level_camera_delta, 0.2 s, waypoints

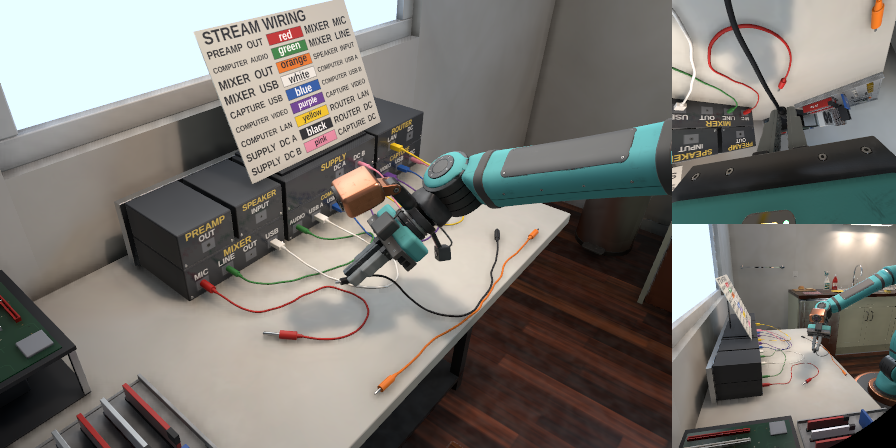R 33 562 690, -73 64 -25, 32 0 -95, 10. Camera 677, 0 56 83, 100 0 0

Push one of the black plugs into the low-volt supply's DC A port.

R509486574501524500490
